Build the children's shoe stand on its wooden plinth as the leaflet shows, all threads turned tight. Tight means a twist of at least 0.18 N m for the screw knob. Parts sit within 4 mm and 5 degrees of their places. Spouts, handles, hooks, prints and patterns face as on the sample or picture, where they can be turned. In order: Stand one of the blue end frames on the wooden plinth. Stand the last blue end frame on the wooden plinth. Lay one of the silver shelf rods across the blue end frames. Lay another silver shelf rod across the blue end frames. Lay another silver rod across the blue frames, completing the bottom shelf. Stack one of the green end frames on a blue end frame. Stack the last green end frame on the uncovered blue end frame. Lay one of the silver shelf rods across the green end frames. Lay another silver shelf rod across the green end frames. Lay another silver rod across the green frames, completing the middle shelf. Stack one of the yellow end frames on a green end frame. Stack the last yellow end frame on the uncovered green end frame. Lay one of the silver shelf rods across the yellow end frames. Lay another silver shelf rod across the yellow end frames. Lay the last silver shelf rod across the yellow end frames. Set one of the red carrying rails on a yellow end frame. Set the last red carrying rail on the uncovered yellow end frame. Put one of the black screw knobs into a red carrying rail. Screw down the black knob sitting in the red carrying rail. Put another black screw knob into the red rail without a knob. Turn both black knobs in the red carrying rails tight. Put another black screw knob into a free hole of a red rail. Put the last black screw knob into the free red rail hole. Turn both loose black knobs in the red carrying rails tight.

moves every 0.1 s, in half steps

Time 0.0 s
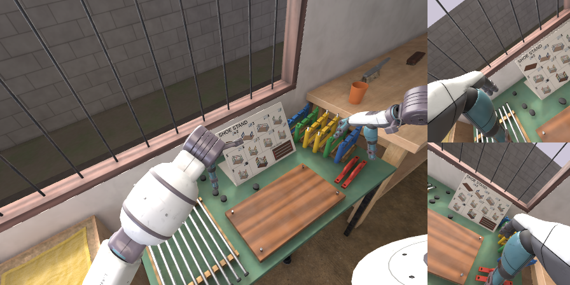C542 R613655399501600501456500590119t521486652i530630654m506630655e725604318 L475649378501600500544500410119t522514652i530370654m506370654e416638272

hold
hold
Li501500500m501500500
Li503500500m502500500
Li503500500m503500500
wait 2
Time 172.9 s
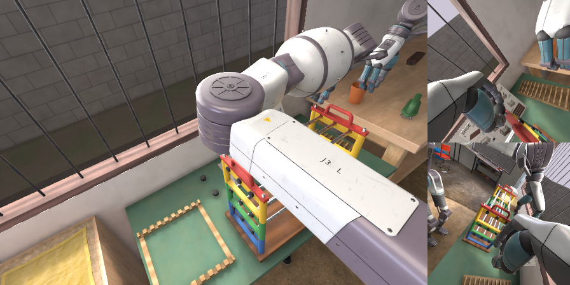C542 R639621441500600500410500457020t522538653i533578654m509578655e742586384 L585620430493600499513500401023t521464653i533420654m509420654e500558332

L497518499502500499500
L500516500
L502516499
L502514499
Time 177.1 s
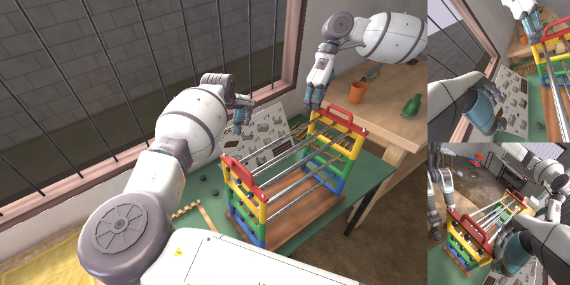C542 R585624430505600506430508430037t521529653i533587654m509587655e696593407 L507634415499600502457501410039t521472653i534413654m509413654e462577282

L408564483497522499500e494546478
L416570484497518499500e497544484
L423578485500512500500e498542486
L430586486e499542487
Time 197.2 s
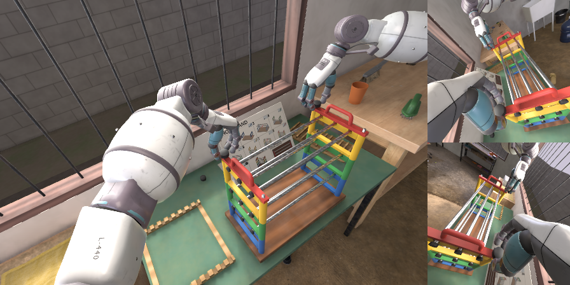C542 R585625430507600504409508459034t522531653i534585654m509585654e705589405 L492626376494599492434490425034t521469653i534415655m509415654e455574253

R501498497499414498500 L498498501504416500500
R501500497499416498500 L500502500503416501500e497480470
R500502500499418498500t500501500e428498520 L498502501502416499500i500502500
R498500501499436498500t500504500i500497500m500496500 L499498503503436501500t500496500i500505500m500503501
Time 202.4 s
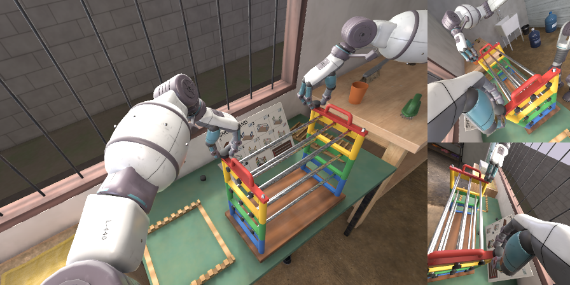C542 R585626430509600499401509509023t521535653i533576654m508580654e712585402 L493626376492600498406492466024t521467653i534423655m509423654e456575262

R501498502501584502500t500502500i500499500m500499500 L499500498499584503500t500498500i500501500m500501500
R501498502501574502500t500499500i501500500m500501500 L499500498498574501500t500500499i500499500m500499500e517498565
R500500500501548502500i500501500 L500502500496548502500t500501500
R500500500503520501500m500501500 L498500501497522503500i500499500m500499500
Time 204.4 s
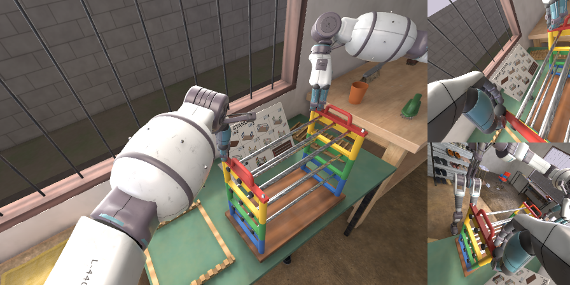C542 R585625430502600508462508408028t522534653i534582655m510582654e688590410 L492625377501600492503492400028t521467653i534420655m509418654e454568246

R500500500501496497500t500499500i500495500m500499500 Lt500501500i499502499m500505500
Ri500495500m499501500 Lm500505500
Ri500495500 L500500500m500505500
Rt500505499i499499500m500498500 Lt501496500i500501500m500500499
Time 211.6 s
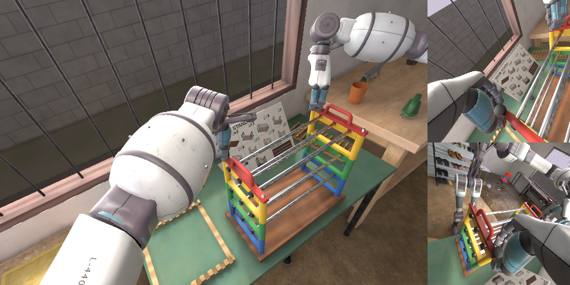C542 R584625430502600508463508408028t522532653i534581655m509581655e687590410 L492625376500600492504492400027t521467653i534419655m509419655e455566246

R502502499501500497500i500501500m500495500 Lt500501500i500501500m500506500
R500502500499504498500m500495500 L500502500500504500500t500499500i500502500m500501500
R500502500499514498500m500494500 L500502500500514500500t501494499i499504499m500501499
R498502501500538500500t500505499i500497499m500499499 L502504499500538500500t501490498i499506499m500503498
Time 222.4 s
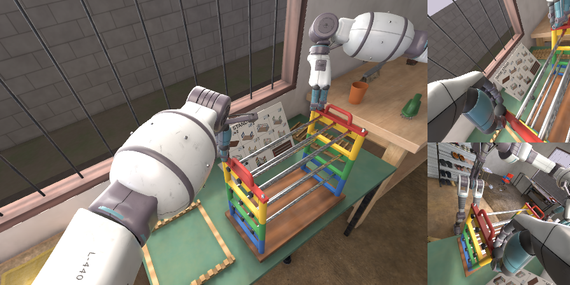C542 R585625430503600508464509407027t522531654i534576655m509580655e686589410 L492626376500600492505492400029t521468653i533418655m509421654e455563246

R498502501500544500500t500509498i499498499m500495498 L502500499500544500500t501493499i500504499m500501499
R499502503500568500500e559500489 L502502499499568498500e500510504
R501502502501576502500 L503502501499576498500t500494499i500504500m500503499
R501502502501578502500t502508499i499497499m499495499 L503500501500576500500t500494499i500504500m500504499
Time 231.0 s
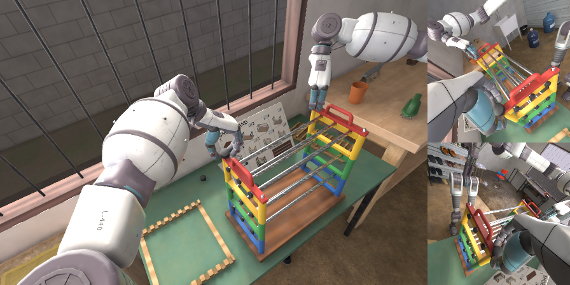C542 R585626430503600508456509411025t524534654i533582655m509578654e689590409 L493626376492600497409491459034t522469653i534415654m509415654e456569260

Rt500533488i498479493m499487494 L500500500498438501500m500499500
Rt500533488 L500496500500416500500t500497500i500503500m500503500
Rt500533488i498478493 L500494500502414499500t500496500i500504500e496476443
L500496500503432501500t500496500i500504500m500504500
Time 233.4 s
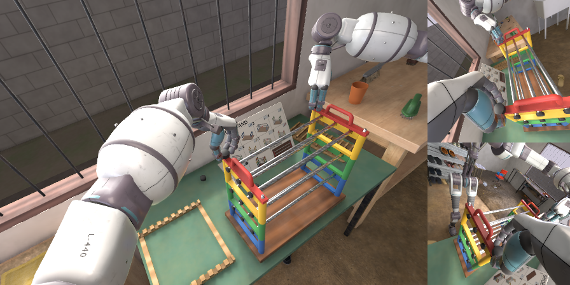C542 R585625430503600508456508411023t525536653i534582656m509577654e689590409 L492626376495600492443491419028t521465653i534417655m509415654e455565251

L500496500503454501500t499500500i499500500m500499500
R500504500500510500500 L501500502503480501500t501491498i499505499m500505499
R499504503500546500500t498532488m499489495 L499500503t503480494i499510497m499510497
R501502502502578499500e566496485 L501500502500500500500t503480494i499510497m499510497
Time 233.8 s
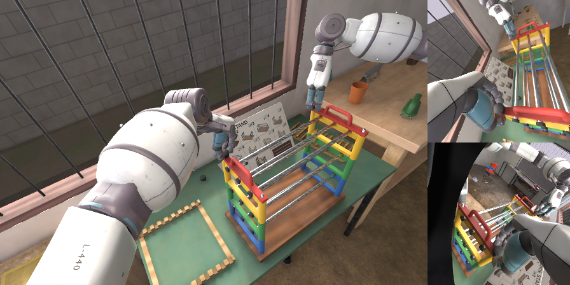C542 R584626430505600507437508423021t519537653i534579655m509579654e692590408 L492626376496600493455491411023t521462652i534419654m509418654e455563248

R503500501502588499500t502531489m499486495 L502500499500504500500m500507497
R501498502501576502500t505518495i498490497m500490497 L502500499500518500500t503479493i498511497m500508497
R499498503499548503500t506503500i499502500m500497499 L498500501500548500500e501506522
R497500503501522502500t508499501i500505501m500499500 L498502501500572500500t502481494i498511497m500507497
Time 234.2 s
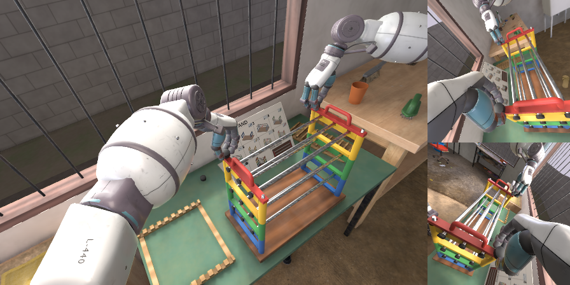C542 R585626429508600504410509457022t512536652i534577655m509581655e704590405 L493626376494600494436492424022t525461652i534419654m509419653e455565250

Ri500505501 L499502503500584500500t500479493i498512496m500508497
R498500501t507499500m500500499 L502502499498578501500t497486496i499509498m500505499e507514558
R501500497500498500500i500502500 L504500498498552501500t496497499i500503499m500499500
R503498497500488500500t504496500i500505500m500504500 L505500496498524501500t494501500i501501500m501497501
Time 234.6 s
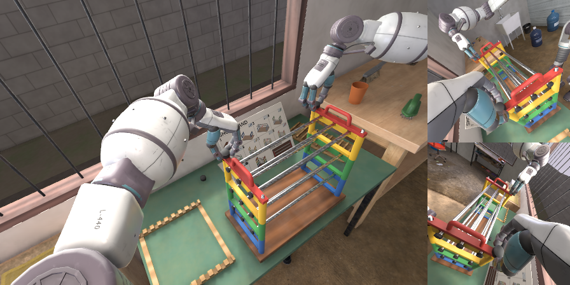C542 R585626430508600504410509457027t519534653i534581655m509581654e704589405 L492626377492600497409491458021t532461652i534417655m508422653e456567259

R502496495500464500500t503495500i499506499m500505500e476498509 Lt493502500i500501500m501496501
R502496495500442500500t502499500i499494499m500501500 Lt493502500i500501500m501496501
R499498498500432500500t501500500i499494499m500500501 L499502498499498498500t495501500i500500499m500496501
R497498499500438500500i500495500m500501500 L498500501499486498500t497501500i500498500m500496500
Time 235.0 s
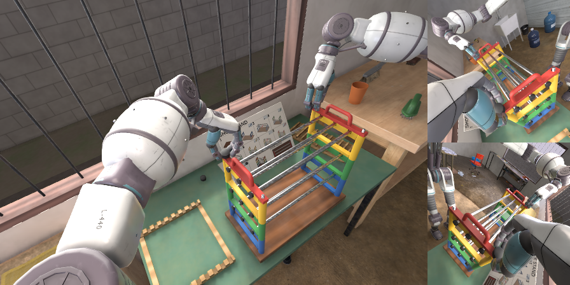C542 R585626430505600507434508425030t522531653i533579654m509584655e697590407 L493627376492600497409492458026t526464652i534417654m508417654e456568260

R497498499499458498500i500496500m500501500 L498498501500462500500t497501500
R501498497499480498500t500499501 L500498500501442502500t495503501i500502501m501498501e496482458
Rt500501500i500499500 L501496497500434500500i500505500m501498501
Rt500513497i499495498m500494498 L502496499502438499500i500506500
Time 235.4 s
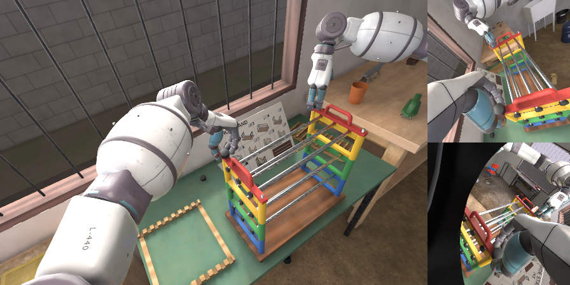C542 R585625429504600507445508417030t522531653i534577654m509585654e692590409 L493626376494600493433491426030t522466653i534419655m509414654e455565253

Rt501521495i499492497m499490497 L500500500502460499500t500493499i499504499m500503499
Rt501513497i499495498m500494498 L498502501500482500500t502480494i499509497m499510497
Rt502513497i499493498 Lt503471490i498513495m499514495
R498502501500502500500t502516496i498491497m500495498 Lt503474491i498514495
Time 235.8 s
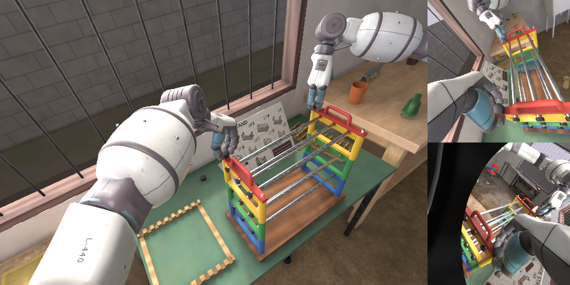C542 R585625429504600507445508417023t521535652i534576654m509581653e692590409 L493626376495600493443491418022t521461652i534421654m509418653e455564250

R500502500500504500500t503518495i498490497m499493498 Lt503473490i497515495m500512496
R501502502500514500500t503519495 Lt503472490
R499504503500536500500t503521494i499488496m500492497e532494494 L499500503
R499504503500558500500t504523493i498487496m500491497
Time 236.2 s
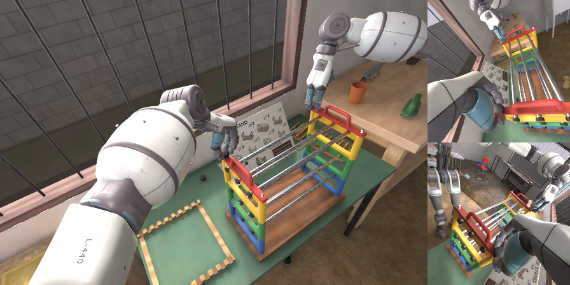C542 R585626429506600506431509428022t518536652i534575654m509581653e695590408 L493626376495600493443491418022t521461652i534421654m509418653e455565250

R501502502500568500500t506526491i498486495m500489495 L499500503501502502500
R499502503501564502500t508527491m499488495 L499502503501514502500e501496506
R497502503501542502500t512526492i498489496m499487495 L501502502500538500500
R497502503501520502500t514526492m498486495 L500502500499558498500
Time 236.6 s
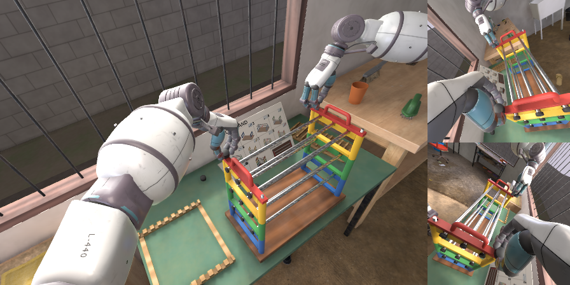C542 R585626429508600504410509457020t513537651i534572653m510582653e704589405 L493626376493600495430492430022t524461652i533421654m509419653e455565252

L499502503499568498500e506514546
Rt516526491 L500502500498564501500t498473490i498516495
L502502499498542501500t494473490
Rt518526491m499485494 L502502499498520501500
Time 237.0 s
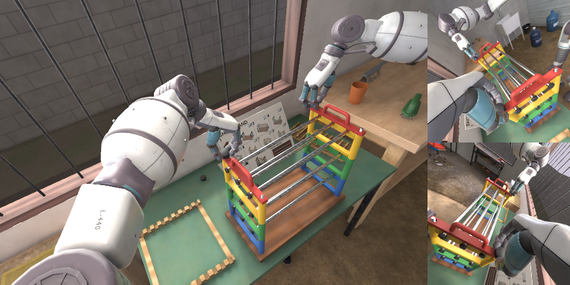C542 R585626429507600504410508458020t513537651i534572653m509582653e704589405 L492626376492600497409491459020t531461652i533419654m508422653e456567260

Lt489473490i499518494m500507497
hold
Lt488473490
Rt518527491
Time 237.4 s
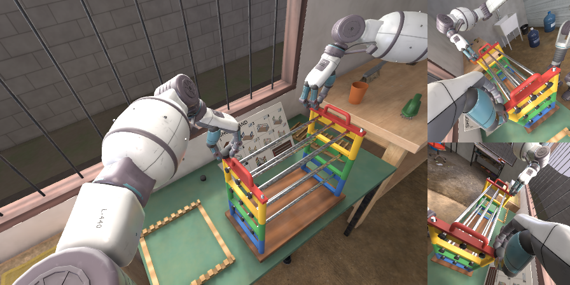C542 R585626429507600504410508457020t515537651i534573653m509582653e704589405 L492626376491600497409491460020t530461652i534420654m508421653e456567260

R502502504t518523493i497491497m499488496 Lt486477491i498513496m501506497
R504502505t519518495i498493498m499490497 Lt484482493i498511497m501503498
R504502505t512511498i499496498m499494498 L499502498t493490497i499507498m501502499
Rt502503499i500498499m500498499 Lt499498500i500502500m500501500
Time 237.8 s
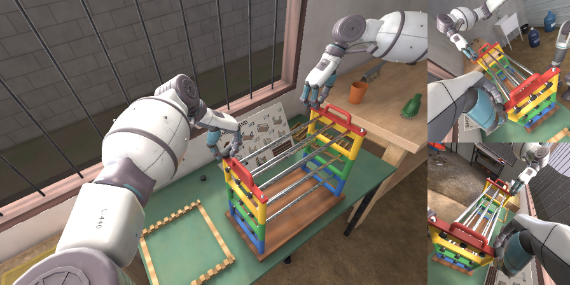C542 R585626430507600504410508457021t517536652i534574653m509582653e705589405 L492626376491600497409491459021t529461652i534419655m508420653e456567260

Rt498500500i500499500m500501500 Lt501501500i500501500m500501500
Ri500501500 Li500500499m500499500
Rt500500499m500501500 Lt499500500
Rt501500500i500502500m500501500 Lt499501500i500499500
Rt501497500i500504500m500503500 Lt499503500i500497500m500496500
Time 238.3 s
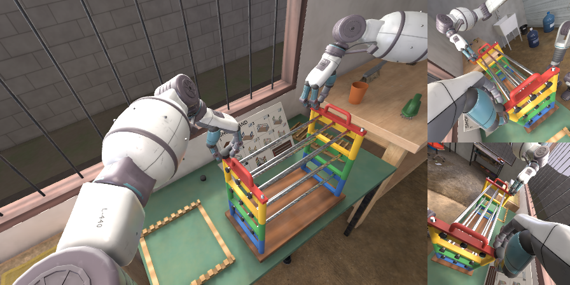C542 R585626430507600504409508458024t514534651i534574653m509584653e705589405 L492626376491600497409491460024t531463653i534418654m507419653e456568261

Rt501497500i500505500m500504500 Lt499504499i500497500m500496500
Rm500502500 Lt499502500i500498500m500496500
Ri499504501 Lt497503500
Lt495503501m501500501
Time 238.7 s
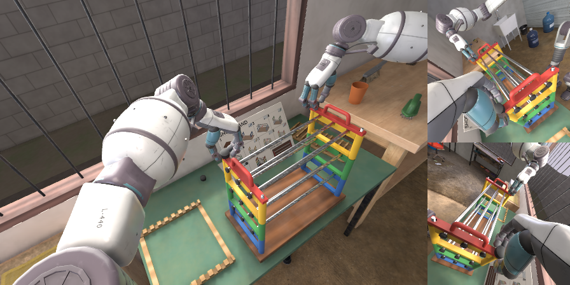C542 R585626430507600504409508459031t515532651i534578653m509588653e705589405 L492626376491600497409491460031t529466652i534415654m507415653e456568261

Lt494503500
Ri500501500 L500500500t495502500m501500501
Lt496501501
Ri500499500m500499500 Lt498501501
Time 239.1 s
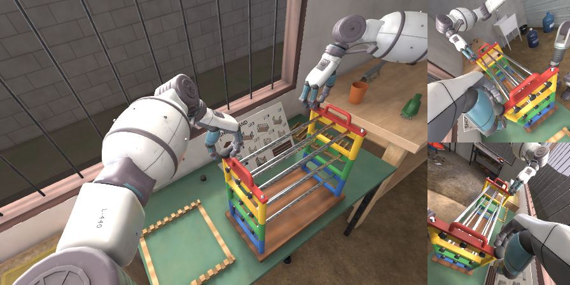C542 R585626430507600504409508459032t515532651i534580654m509587653e705589405 L492626376491600497409491460034t523469653i534415654m508415654e456568260

Rt501500500i500501500
Rt503499501i500504500 Lt499500500
R502494499t504497502i500506501m500500501 L500494500t499501499i499498500m501498500
R502476499t504498502i500505501 L500478500
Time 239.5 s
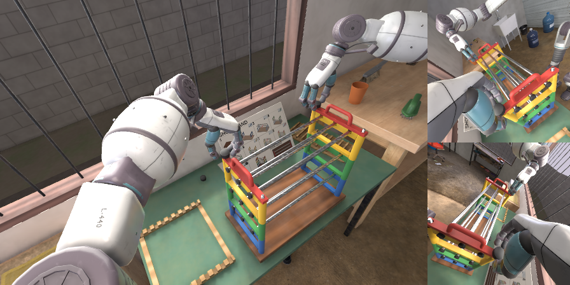C542 R586625430508600504409509459036t518529653i534585654m509587654e705589405 L492626376491600497409491460036t521470653i534414654m509414654e456567260

R503458501t503499501 L501460497t500501500
R510444502 L505442491501496497500e499474489
R526442504i500501500e514474498 L512436479501492497500
R557452509498500501500e540476486 L526438455502484495500
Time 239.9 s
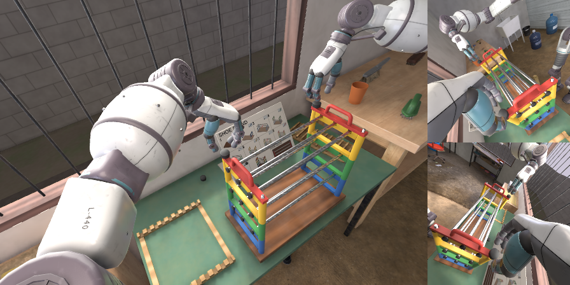C542 R589614431507600504409508459037t521529653i534587655m509587654e706585405 L494614373493600497410492457038t521471653i533413654m509413654e456563258

R584462516497500503500e563482475 L538444434505478491500
R601480520497500503500e575494468 L544458423505474491500
R605488518497498503500e576498463 L542468428505476491500
R604494521498498505500e576496459 L532474446504486494500
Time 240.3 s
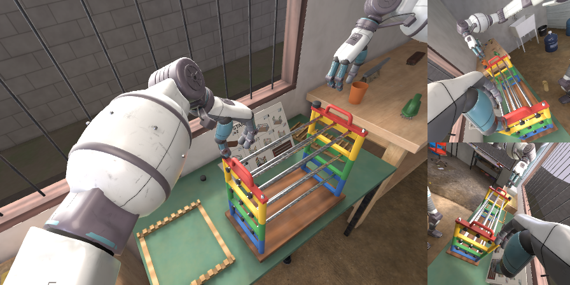C542 R610609434504600503409505458037t521529653i534587655m509587654e721583399 L503604359499600501419499442038t521471653i533413654m509413654e455561239

R603504523497498503500e573496458 L520486467500494496500
R604514525497500503500m500501500 L509498487
R599520525497500503500 L502500499
R591532520
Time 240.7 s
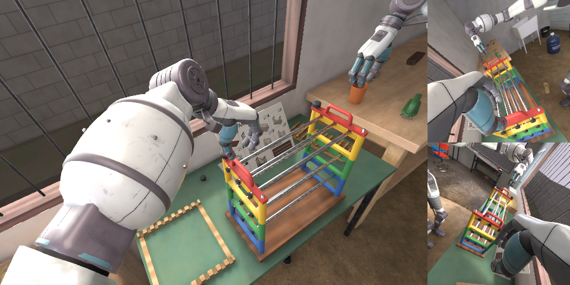C542 R631612439500600501409501457037t521529653i534587655m509588654e736582389 L505603356500600501419500441038t521471653i533413654m509413654e455561234

R575542514498498501500
R547542507
R521536503
R503522503
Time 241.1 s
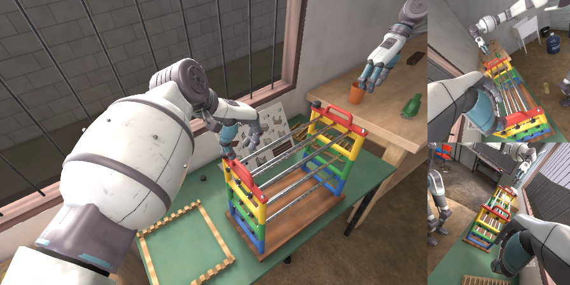C542 R640620440500600501410500457038t521529653i534587655m509588654e743584384 L505603355500600500419500441038t521471653i533413654m509413654e455561234

hold
hold
hold
hold
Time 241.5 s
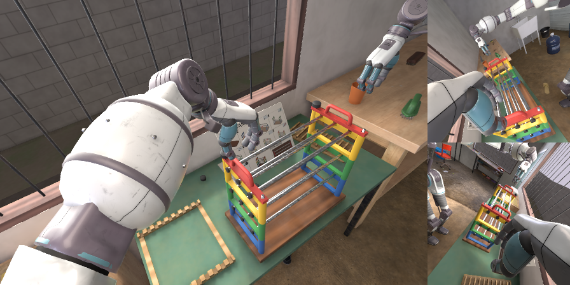C542 R640621440500600501410500457038t521529653i534587655m509588654e742584384 L505603356500600500419500441038t521471653i533413654m509413654e455561235

hold
B501502499
B503506497
B507511494
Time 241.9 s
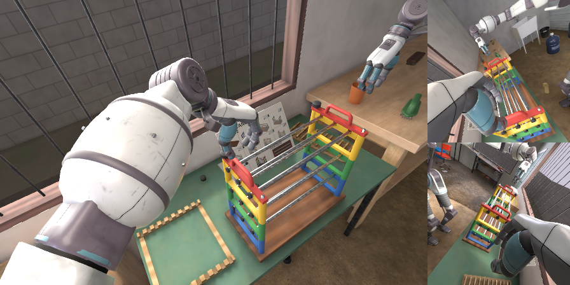C542 R639621440500600501410500457038t521529653i534587655m509588654e742584383 L504603356500600500419500441038t521471653i533413654m509413654e454561235

B510517490
B514522488
B516526485
R496500500 B518530483
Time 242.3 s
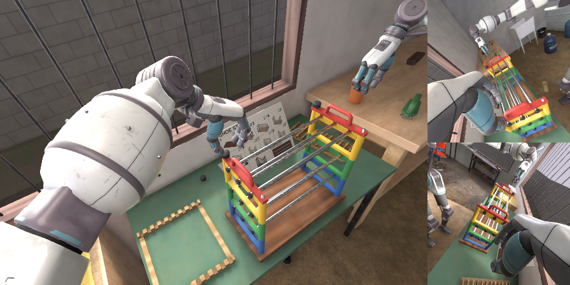C542 R635621440500600501408500461038t521529653i534587655m509588654e736584380 L496604361500600500417500444038t521471653i533413654m509413654e443561241

B520533481
B522535481
B523537480
B523537479
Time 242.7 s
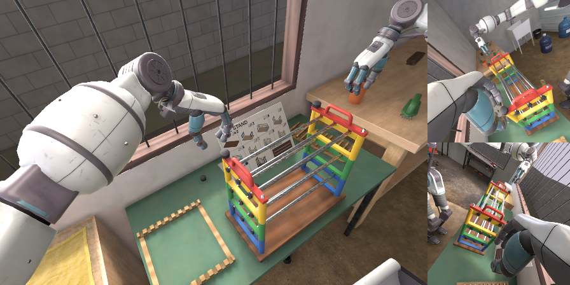C542 R627620439500600501406500466038t521529653i534587655m509588654e725584374 L485603369500600500414500449038t521471653i533413654m509413654e425561252

B523537478
B522536479
B521535480
B520532482
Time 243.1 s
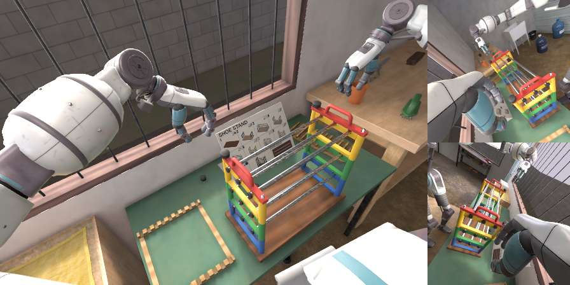C542 R620620439500600501404501472038t521529653i534587655m509588654e714584367 L474604377500600500411500455038t521471653i533413654m509413654e407561264

B518529484
B515525486
B512521489
B510515491
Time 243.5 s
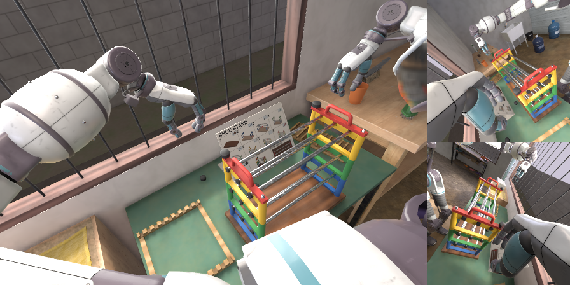C542 R615621439500600501403501475038t521529653i534587655m509588654e706584364 L466604383500600500409500458038t521471653i533413654m509413654e395561274

B506510494
B503505497
hold
hold
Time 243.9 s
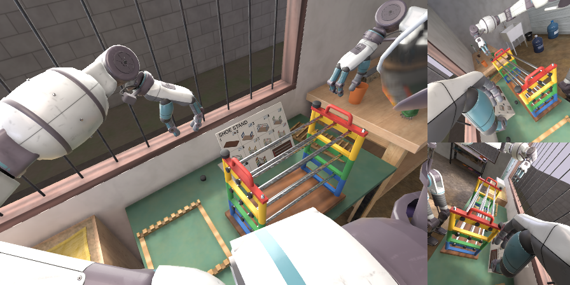C542 R615621439500600501403501476038t521529653i534587655m509588654e704584363 L465604384500600500409500459038t521471653i533413654m509413654e392561276

hold
hold
hold
L514512507
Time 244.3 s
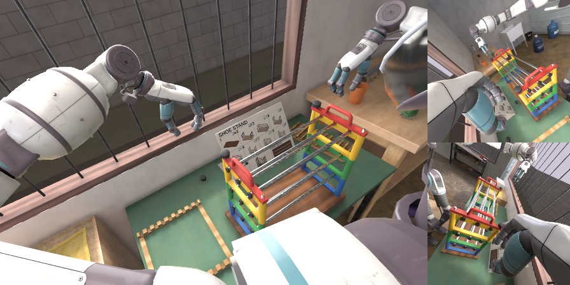C542 R615621439500600501403500476038t521529653i534587655m509588654e704584363 L465604385500600500409500459038t521471653i533413654m509413654e392561276

L533524515
L556542527
L569552536e514502560
L577560539497500499500e518500569
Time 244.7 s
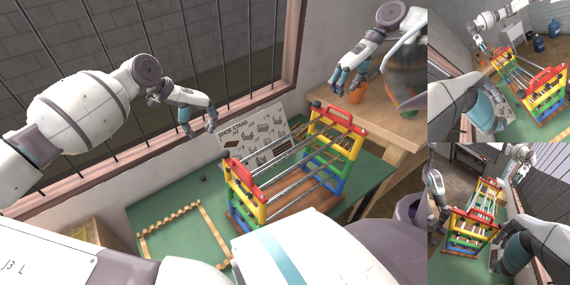C542 R615620439500600501403501476038t521529653i534587655m509588654e704584363 L478613390500600500409500459038t521471653i533413654m509413654e394562285

L580560540497498497500
L582564539497498497500
L582564539e527514578
L579566539499498498500e531514576
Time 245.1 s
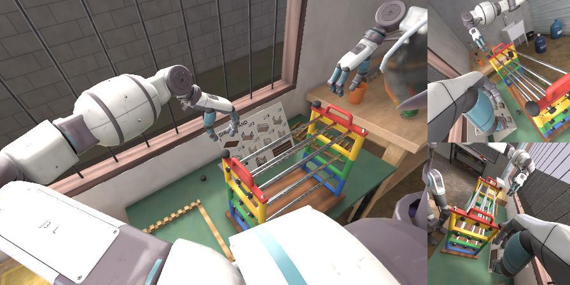C542 R615621439500600501403501476038t521529653i534587655m509588654e704584363 L495626398501600497409500458038t521471653i533413654m509413654e399564302

L577570538497498497500e532520575
L571576536e532526571
L563584533498498496500e534532566
L557588529498498496500e533538558
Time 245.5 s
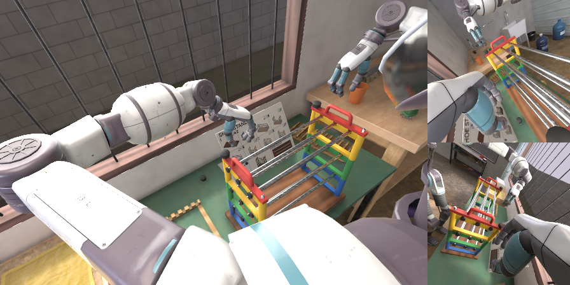C542 R615621439500600501403501476038t521529653i534587655m509588654e704584363 L509643405503600493410500457038t521471653i533413654m509413654e406569317

L549592526497498497500e533542553
L543600522e531550549
L538604520498498496500e530552541
L532606516497498497500e529556535
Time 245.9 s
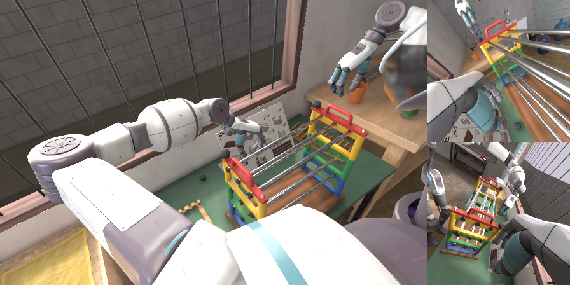C542 R615621439500600501403501476038t521529653i534587655m509588654e704584363 L519664409505599490410500456038t521471653i533413654m509413654e413579328

L524606513e527558530
L519610509497498499500e526562523
L514612507498498496500e524564520
L510606508498500496500e525562515
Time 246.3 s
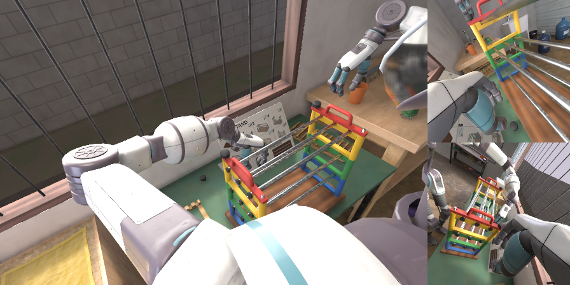C542 R615620439500600501403501476038t521529653i534587655m509588654e704584363 L523686412507599488410501456038t521471653i533413654m509413654e419591333

L506612504e525568511
L503608501500498500500e523566507
L500598500500498500500e521560503
L501580497e519548502
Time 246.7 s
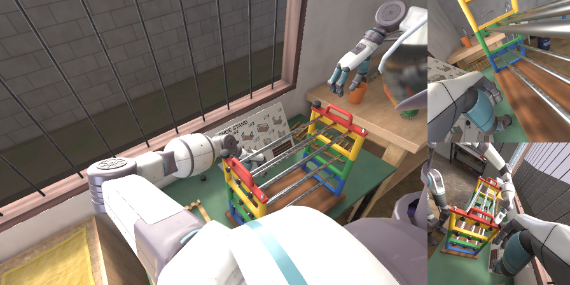C542 R615621439500600501403501476038t521529653i534587655m509588654e704584363 L523708411507599486411500455038t521471653i533413654m509413654e424605335

L500554500e513532500
L501526502
hold
L498500501
